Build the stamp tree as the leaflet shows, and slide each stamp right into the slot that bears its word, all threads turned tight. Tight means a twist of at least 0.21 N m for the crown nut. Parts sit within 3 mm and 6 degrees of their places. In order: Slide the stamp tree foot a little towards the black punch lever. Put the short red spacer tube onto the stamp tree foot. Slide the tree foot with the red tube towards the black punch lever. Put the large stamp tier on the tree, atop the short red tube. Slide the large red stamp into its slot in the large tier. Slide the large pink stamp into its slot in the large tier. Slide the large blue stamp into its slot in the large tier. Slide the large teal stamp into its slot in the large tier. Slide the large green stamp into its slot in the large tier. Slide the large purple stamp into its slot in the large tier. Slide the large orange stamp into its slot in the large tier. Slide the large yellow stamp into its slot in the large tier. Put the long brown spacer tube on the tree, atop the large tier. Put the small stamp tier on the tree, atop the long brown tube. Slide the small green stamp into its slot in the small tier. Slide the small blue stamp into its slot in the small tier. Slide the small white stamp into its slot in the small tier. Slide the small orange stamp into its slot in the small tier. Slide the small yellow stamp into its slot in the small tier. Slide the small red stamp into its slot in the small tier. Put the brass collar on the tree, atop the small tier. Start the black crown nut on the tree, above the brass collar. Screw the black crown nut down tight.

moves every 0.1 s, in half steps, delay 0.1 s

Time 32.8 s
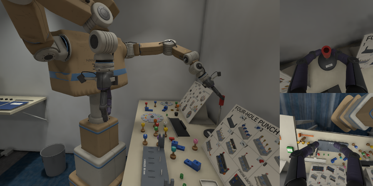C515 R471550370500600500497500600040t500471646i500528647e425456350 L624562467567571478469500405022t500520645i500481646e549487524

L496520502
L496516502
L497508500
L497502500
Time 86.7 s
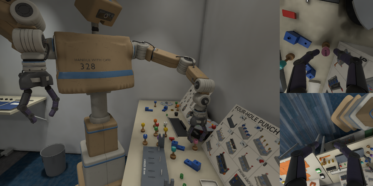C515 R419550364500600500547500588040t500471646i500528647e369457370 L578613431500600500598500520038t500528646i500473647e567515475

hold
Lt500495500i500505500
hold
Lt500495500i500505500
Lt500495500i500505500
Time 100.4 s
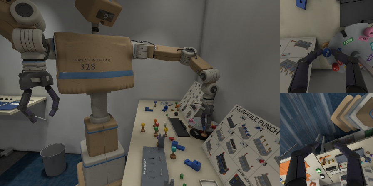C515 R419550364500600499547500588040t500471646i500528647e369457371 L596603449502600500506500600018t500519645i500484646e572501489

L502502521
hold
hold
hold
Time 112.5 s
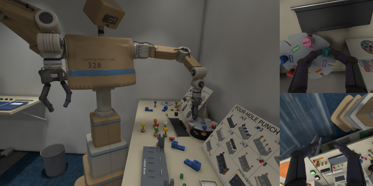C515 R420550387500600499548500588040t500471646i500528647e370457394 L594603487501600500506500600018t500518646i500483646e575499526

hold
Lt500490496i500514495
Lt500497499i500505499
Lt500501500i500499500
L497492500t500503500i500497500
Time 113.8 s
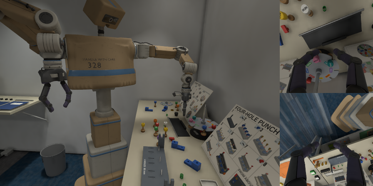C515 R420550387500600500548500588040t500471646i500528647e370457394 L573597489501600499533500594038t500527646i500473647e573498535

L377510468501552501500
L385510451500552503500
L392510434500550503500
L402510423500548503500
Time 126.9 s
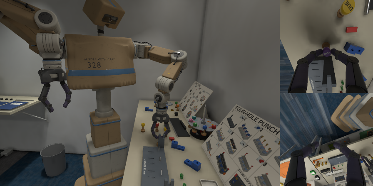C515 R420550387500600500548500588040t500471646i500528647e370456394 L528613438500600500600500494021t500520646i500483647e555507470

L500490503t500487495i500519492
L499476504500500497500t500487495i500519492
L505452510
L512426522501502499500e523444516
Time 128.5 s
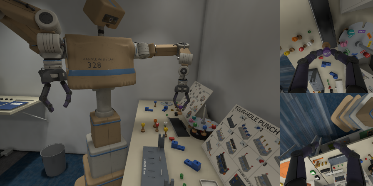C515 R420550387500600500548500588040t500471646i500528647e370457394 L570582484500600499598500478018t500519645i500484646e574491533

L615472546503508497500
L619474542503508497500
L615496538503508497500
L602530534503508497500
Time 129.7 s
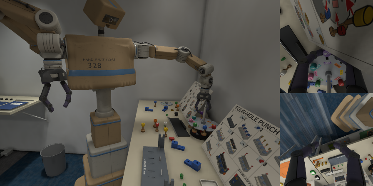C515 R420550387500600499548500588040t500471646i500528647e370457394 L612599500500600500595500468018t500519645i500484646e575499527

hold
L497498500
hold
hold
hold
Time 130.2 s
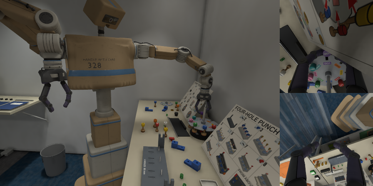C515 R420550387500600500548500588040t500471646i500528647e370457394 L612600500500600500595500469018t500519645i500484646e575499527

hold
hold
L494494500
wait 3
L489506485
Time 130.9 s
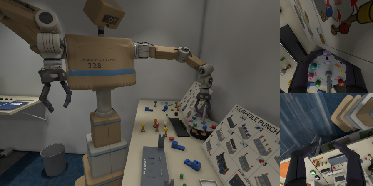C515 R420550387500600500548500588040t500471646i500528647e370457394 L612600500500600500595500469018t500519645i500484646e575499528

L482512467
L481510461
L484504461
L486504468
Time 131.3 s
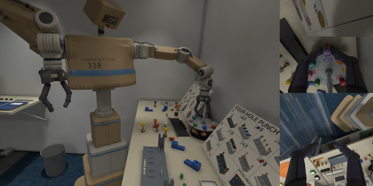C515 R420550387500600500548500588040t500471646i500528647e370457394 L609602492501600500595500469018t500519645i500484646e575500523

L486502477
L492500488499502501500
L496498496
hold
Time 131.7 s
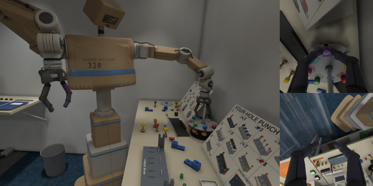C515 R420550387500600499548500588040t500471646i500528647e370457394 L607603489500600500595500468018t500519645i500484646e575501520

hold
Lt500490496i500514495
Lt500497499i500505499
Lt500501500i500499500
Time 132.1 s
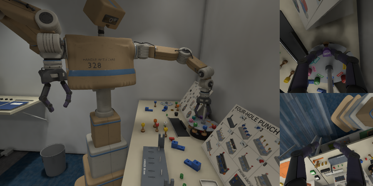C515 R420550387500600499548500588040t500471646i500528647e370457394 L607603489500600500595500468019t500519645i500484646e575501520

L497492500t500503500i500497500
L496482502t500505500i500495499
L492470503501498499500t500509500i500490499
L479446502t500506500i500492500
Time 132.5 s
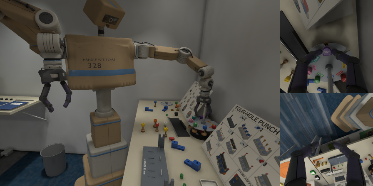C515 R420550387500600500548500588040t500471646i500528647e370457394 L607601489500600500595500468027t500523646i500480646e575500521

L459430503501496499500t500503500
L425442505504494498500
L394466506510490498500
L381494505510488498500
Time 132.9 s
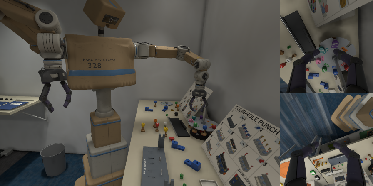C515 R420550387500600500548500588040t500471646i500528647e370457394 L596590489502600502596499471038t500528646i500473646e574496530

L376512505510488498500
L373522505510488501500
L373524505510488501500e508504453
L374524507510488501500
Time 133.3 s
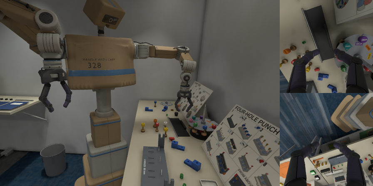C515 R420550387500600500548500588040t500471646i500528647e370457394 L571593490504600509598498480038t500528646i500473646e574497531

L374522507510488501500
L377524507510488501500
L377524507509488502500
L388524506507490501500
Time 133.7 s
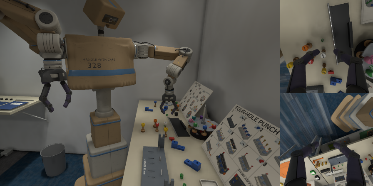C515 R420550387500600499548500588040t500471646i500528647e370457394 L543599492503599517599499489038t500528646i500473646e574502509

L404524507507490501500
L434520504
L462516503503496503500
L485508502501498501500
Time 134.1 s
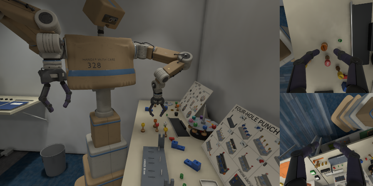C515 R420550387500600500548500588040t500471646i500528647e370457394 L529604492502598520600499494038t500528646i500473646e570509496

L494502503
hold
L497498500
L497498500
hold
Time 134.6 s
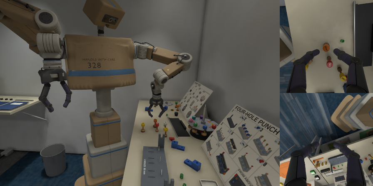C515 R420550387500600500548500588040t500471646i500528647e370457394 L528605493502598521600499494038t500528646i500473646e569511494

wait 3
L500498503
hold
hold
L499498501
hold
L499502501
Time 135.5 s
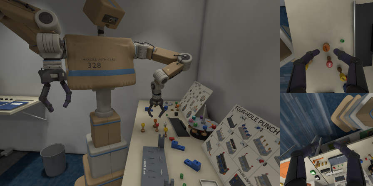C515 R420550387500600500548500588040t500471646i500528647e370457394 L528605493502598521600500494038t500528646i500473646e569511494

L499516504
L500530506
L499536504e497518500
L497530503e496516499
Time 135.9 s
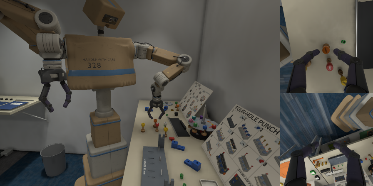C515 R420550387500600500548500588040t500471646i500528647e370457394 L528611493502598521600500494038t500528646i500473646e568514495

L499518501e497508497
Le501502501
hold
hold
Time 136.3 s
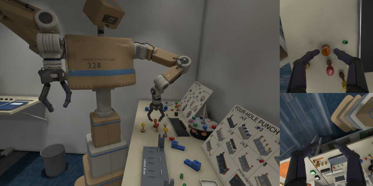C515 R420550387500600500548500588040t500471646i500528647e370457394 L528613493502598521600500494038t500528646i500473646e568515494

L499498501
hold
Lt500496500i500505500
hold
Lt500496500
Lt500496500i500505500
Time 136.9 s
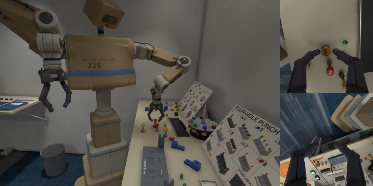C515 R420550387500600500548500588040t500471646i500528647e370457394 L528613493502598521600500494032t500525646i500476646e568515495

Lt500496500i500504500
Lt500496500i500504500
Lt500496500i500505500
Lt500496500
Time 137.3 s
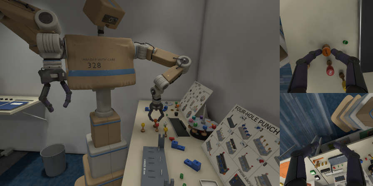C515 R420550387500600500548500588040t500471646i500528647e370457394 L528613493502598521600500494023t500521646i500481646e568515495

Lt500499500i500503499
Lt500495498i500510496
Lt500490496i500517493
Lt500488495i500518492
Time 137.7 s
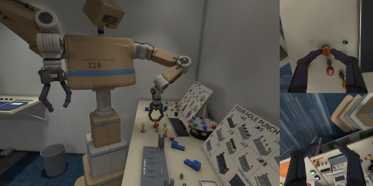C515 R420550387500600500548500588040t500471646i500528647e370457394 L528613493502598521600500494020t500519646i500483646e568515495

L499496501t500487495i500518493
L499484501499502501500
L501468501
L513442501500508500500
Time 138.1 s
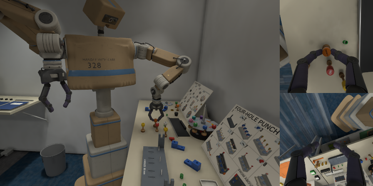C515 R420550387500600500548500588040t500471646i500528647e370457394 L528612493501598521600500494018t500518645i500483646e568515495

L528420499500518500500
L555412496500534500500e521416527
L580416495501550499500e522412544
L600430494501562499500e518428566
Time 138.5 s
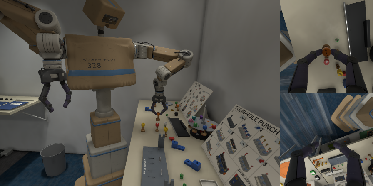C515 R420550387500600500548500588040t500471646i500528647e370457394 L534598493503598519598500481018t500518645i500483646e572503499

L609446494503566500500e515456581
L617452494501570499500
L616456492500572497500
L616456492500572497500
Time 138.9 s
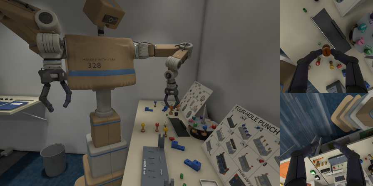C515 R420550387500600500548500588040t500471646i500528647e370457394 L557586491512598516579501438018t500518645i500483646e575492517

L617456494500572497500
L617456494500572497500
L617456494500572497500
L619454492501572496500
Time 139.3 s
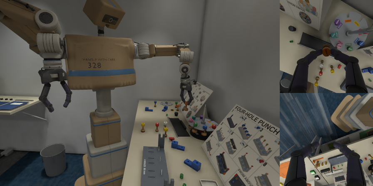C515 R420550387500600500548500588040t500471646i500528647e370457394 L585576489518598506531500405018t500518645i500483646e573492534

L616456492500570494500e495490512
L619458492498572496500e500484494
L620466494500572497500
L614496494500568497500
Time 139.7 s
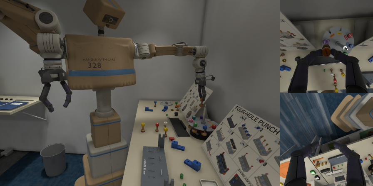C515 R420550387500600499548500588040t500471646i500528647e370457394 L610568487518598496480499402018t500518645i500483646e573489534

L600534494498560496500
L569574496498542496500
L537602498500522494500
L511614500500508494500
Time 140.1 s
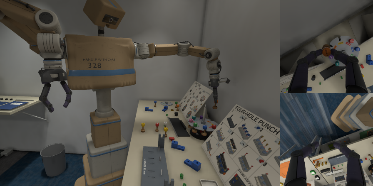C515 R420550387500600499548500588040t500471646i500528647e370457394 L627575485515598489448499415018t500518645i500483646e575490524

L500606500
L496580502
L496552502
L497526500
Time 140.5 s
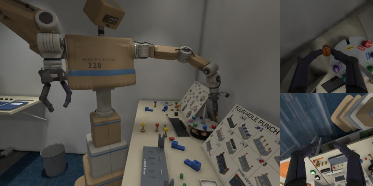C515 R420550387500600499548500588040t500471646i500528647e370457394 L629598485517598489445500417018t500518645i500483646e575501517

hold
hold
L497498503
hold
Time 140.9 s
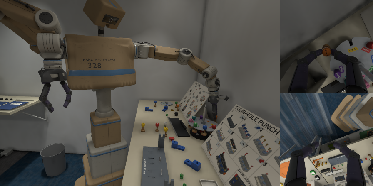C515 R420550387500600500548500588040t500471646i500528647e370457394 L629601485517598488445500417018t500518645i500483646e575502516

hold
hold
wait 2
L494494500
hold
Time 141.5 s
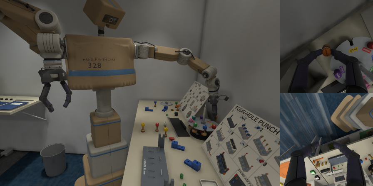C515 R420550387500600500548500588040t500471646i500528647e370457394 L629601485517598488445500417018t500518645i500483646e575502516

L494494500
hold
hold
L480502495
L464506489
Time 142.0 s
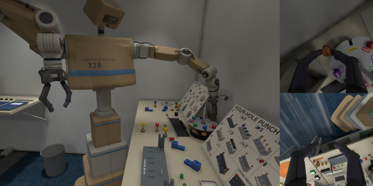C515 R420550387500600500548500588040t500471646i500528647e370457394 L629601485517598488445500417018t500518645i500483646e575502517

L460504485
L461502483
L467502483
L474502487
